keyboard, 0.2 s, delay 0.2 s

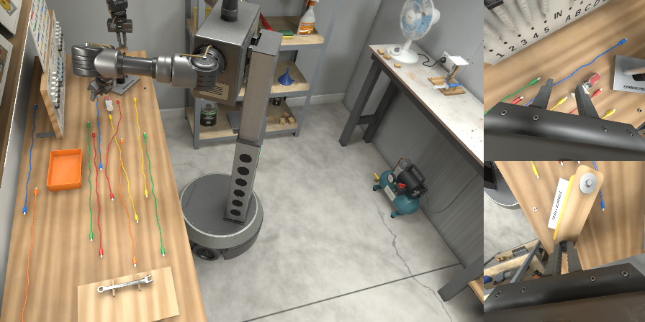R -479 987 1654, 0 100 1, -99 0 -14, 12. L -535 1076 1341, -41 88 22, 47 0 88, 43. Base. Camera 2050, 9 73 68, 99 -12 0

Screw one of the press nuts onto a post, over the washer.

R> e26 x5
